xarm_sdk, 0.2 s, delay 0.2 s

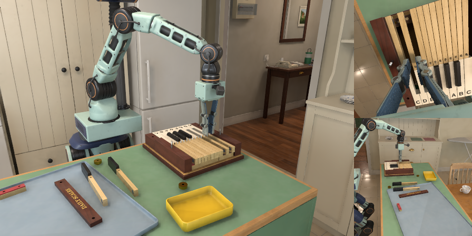R 513 244 99, -1 0 -100, 0 -100 0, 16. Base. Camera 1254 -379 472, -79 52 -32, 55 84 0
arm.set_servo_cartesian([512.8, 243.6, 99.2, 179.9, 0.5, 0.0])
arm.set_gripper_position(97)
base.move(0.0, 0.0, 0.0)

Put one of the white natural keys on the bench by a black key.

arm.set_servo_cartesian([512.3, 242.9, 71.8, 179.9, 0.5, 0.0])
base.move(-0.1, 0.1, 0.0)
